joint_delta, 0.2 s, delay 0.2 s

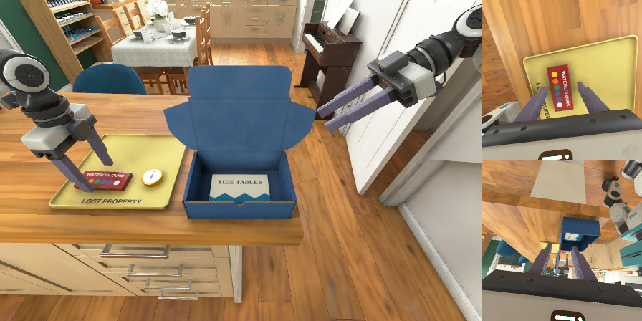R joints 78 49 -57 72 121 -91 -62, 538 -197 176, -1 76 -64, -100 1 4, 50. L joints 101 60 -102 89 95 -88 -64, 493 371 36, 0 0 -100, 100 -6 0, 80. Torso joints 390. Base. Head 0 45. Camera 152 0 427, 71 0 -71, 0 -100 0

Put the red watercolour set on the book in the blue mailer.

L480502497503489523502500 B500500500
